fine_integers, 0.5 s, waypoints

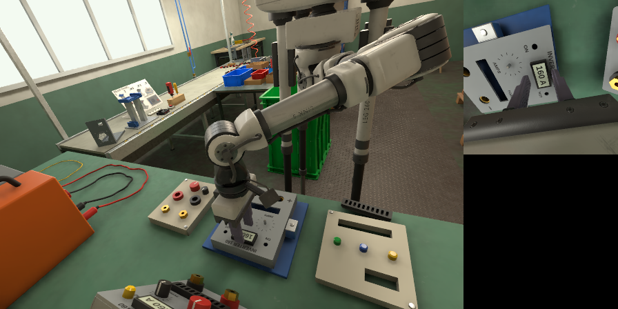R 753 -46 70, -1 1 -100, 100 4 -1, 40. Camera 1027 161 468, -70 -51 -50, -49 85 -17
75308,-4588,7030,-21686,-22610,0,3972

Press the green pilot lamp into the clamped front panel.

67959,11937,8300,-21747,-22678,-29,3072
